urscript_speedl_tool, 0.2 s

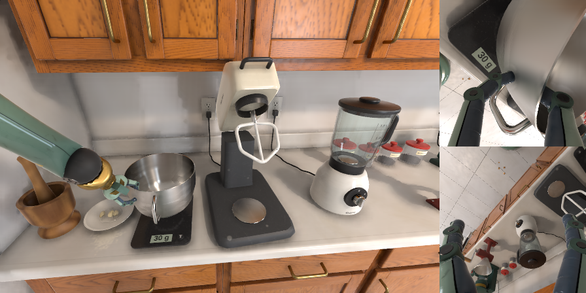R 210 -136 161, 0 100 0, -76 0 65, 83, tips 0 -50 96, 0 49 97. L -219 343 375, 23 87 44, 41 -50 77, 0, tips 0 9 95, 0 -2 95. Camera 506, 0 46 89, 100 0 0

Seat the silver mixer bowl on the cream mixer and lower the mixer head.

speedl(in_tool([-0.001, -0.003, 0.000, 0.00, 0.00, 0.00]), a=5) # right
rq_move(0) # right
set_thumb([0.000, 0.000, 0.000]) # right
set_index([0.000, 0.000, 0.000]) # right
speedl(in_tool([-0.145, 0.074, -0.075, -0.01, -0.08, 0.15]), a=5) # left
rq_move(255) # left
set_thumb([0.000, 0.000, 0.000]) # left
set_index([0.000, 0.000, 0.000]) # left
